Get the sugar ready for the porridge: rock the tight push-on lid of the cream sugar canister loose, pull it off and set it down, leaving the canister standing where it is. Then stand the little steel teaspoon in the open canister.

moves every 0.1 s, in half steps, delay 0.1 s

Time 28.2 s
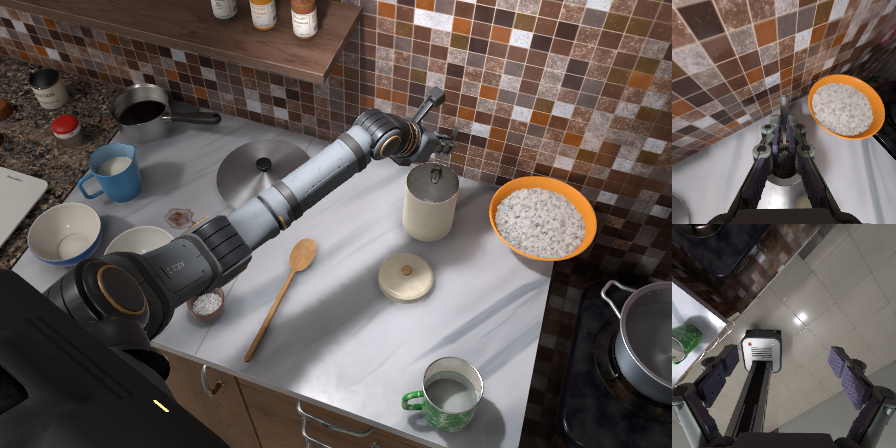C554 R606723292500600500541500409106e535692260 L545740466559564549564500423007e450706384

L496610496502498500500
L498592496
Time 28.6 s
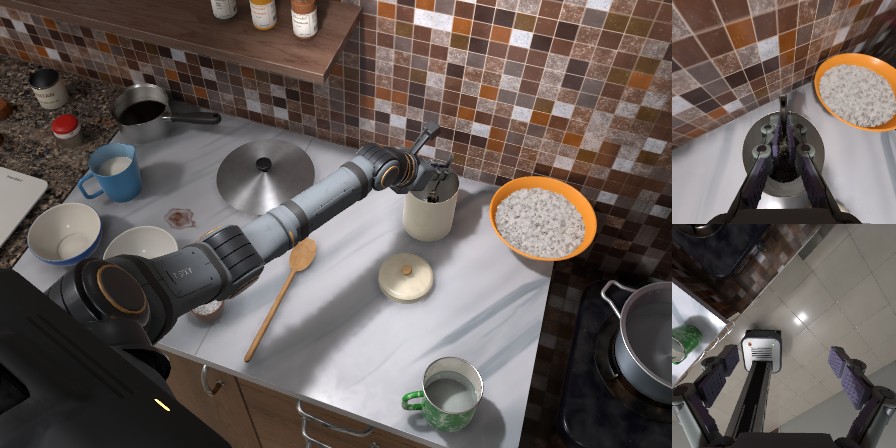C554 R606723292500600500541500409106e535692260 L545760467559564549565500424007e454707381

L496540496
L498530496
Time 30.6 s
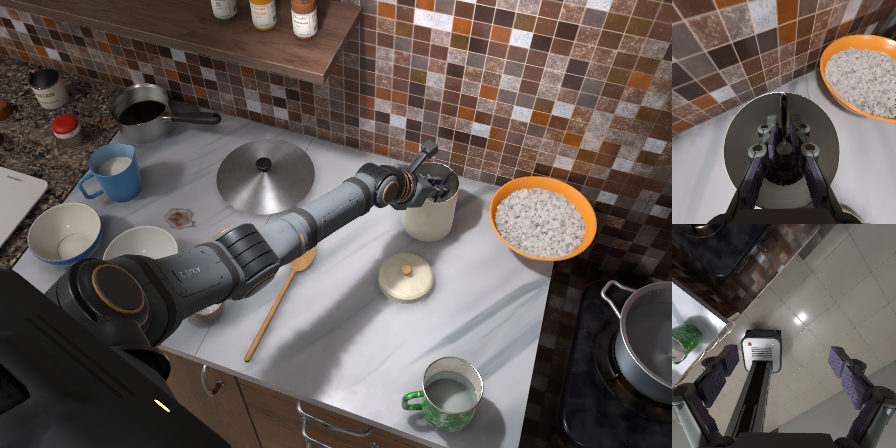C554 R606723292500600500541500409106e535692260 L545770466559564550565500424020e460705380

L497490494
L491478489
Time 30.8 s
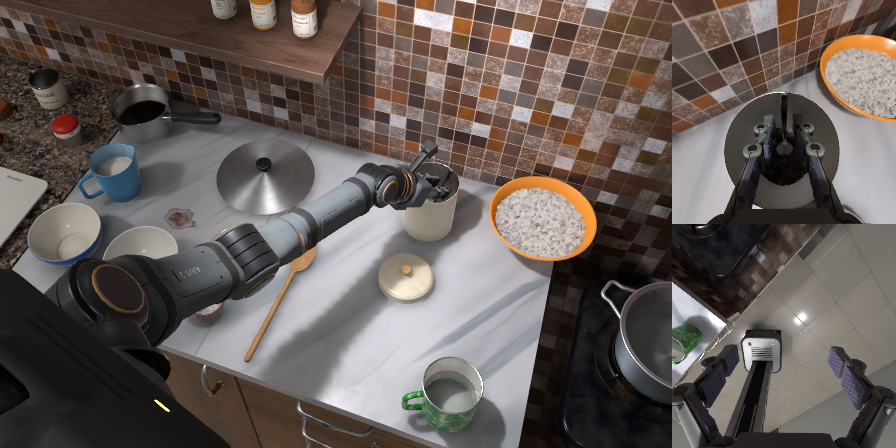C554 R606723292500600500541500409106e535692260 L545770466559564550565500424023e460705380

L482460484
L471438475
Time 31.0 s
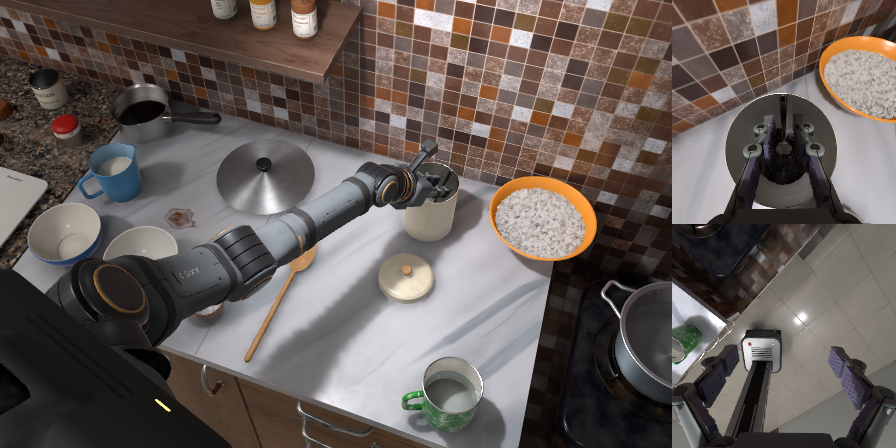C554 R606723292500600500541500409106e535692260 L544768466559564550565500424023e459706380

L463416468500500500515
L458398463
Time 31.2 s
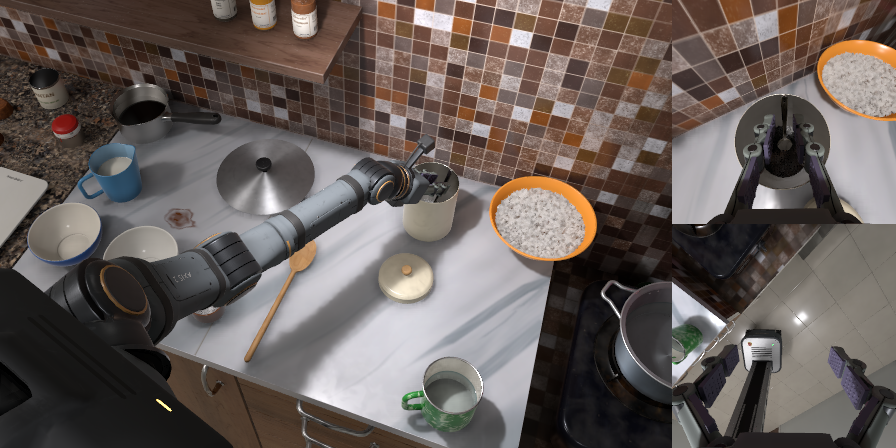C554 R606723292500600500541500409106e535692260 L542763464558564550565500424023e453709380

L460388461500502500538
L466392466
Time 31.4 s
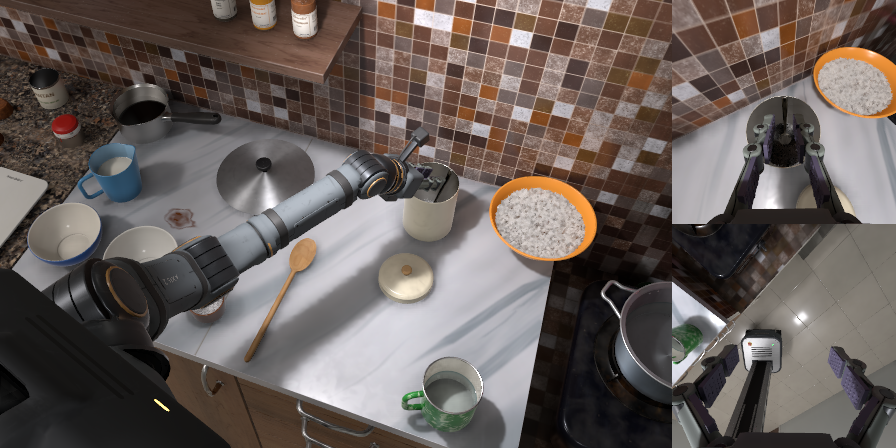C554 R606723292500600500541500409106e535692260 L538754461558564550565500424026e444712380

L475404473500502500539
L482428482
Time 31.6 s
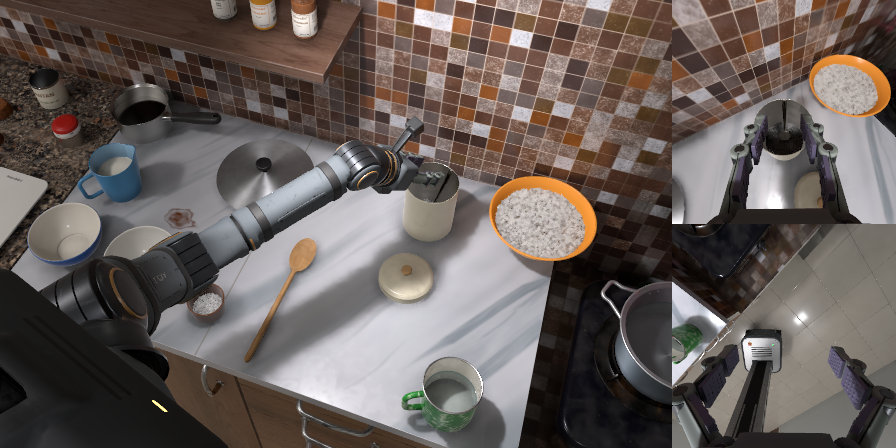C554 R606723292500600500541500409106e535692260 L535745458558564550565500424050e437711382

L487448489
L493470493
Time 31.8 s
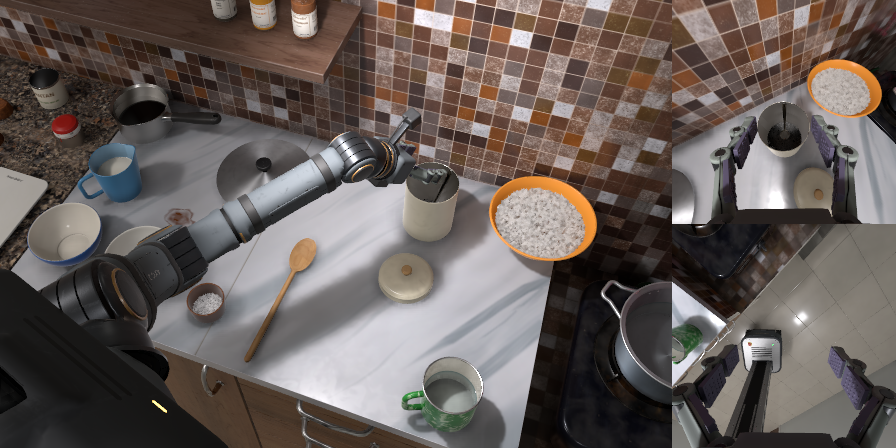C554 R606723292500600500541500409106e535692260 L534740457558564550565500424070e433710384

hold
L498494496
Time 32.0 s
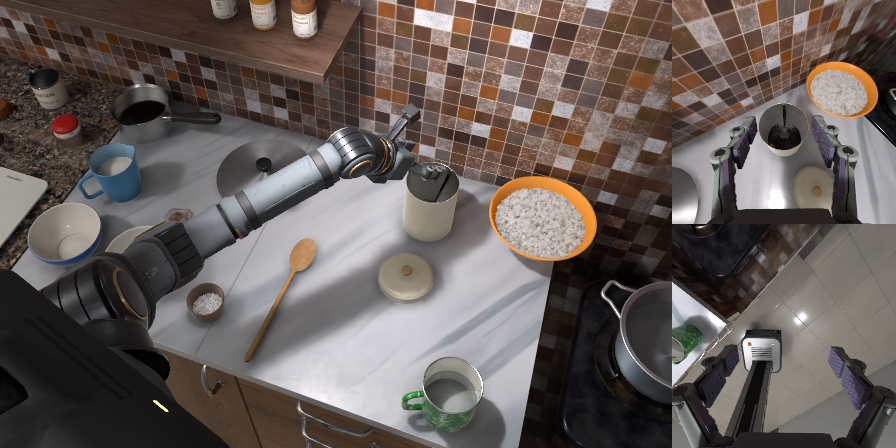C554 R606723292500600500541500409106e535692260 L534738457558564550565500424070e431709385

hold
R498498496
hold
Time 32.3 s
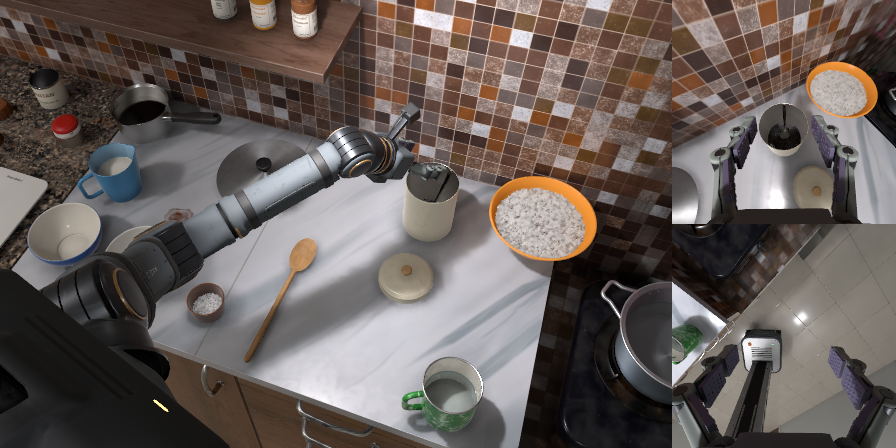C554 R606723292500600500541500409106e535692260 L533737457559564549564500424070e431708385

hold
L498498498
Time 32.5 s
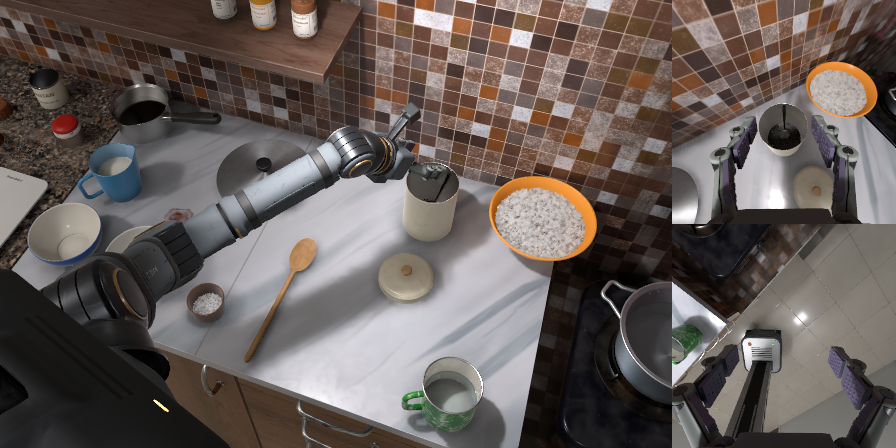C554 R606723292500600500541500409106e535692260 L534737457559564549564500423070e431708385

hold
hold
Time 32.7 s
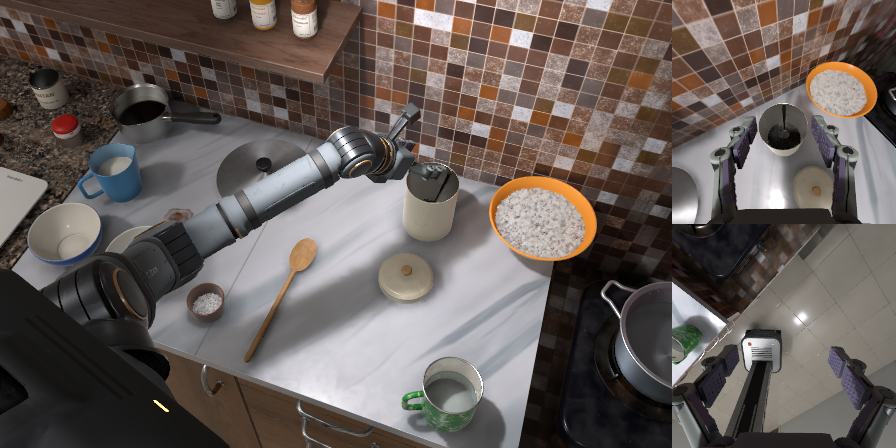C554 R606723292500600500541500409106e535692260 L534737457559564549564500423070e431708385

hold
hold
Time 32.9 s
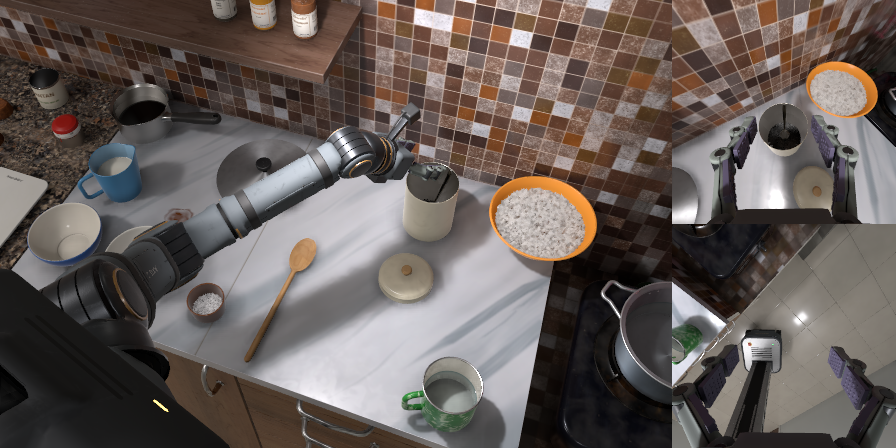C554 R606723292500600500541500409106e535692260 L534737457559564549564500423070e431708385

hold
hold
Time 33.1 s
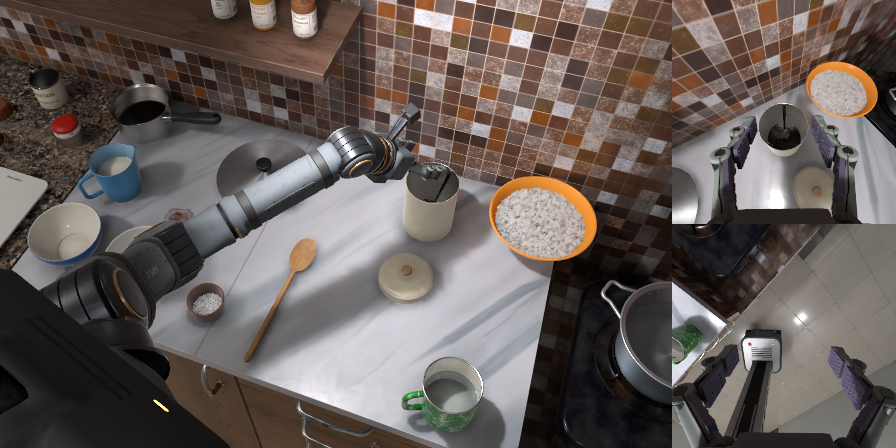C554 R606723292500600500541500409106e535692260 L534737457559564549564500423070e431708385

done
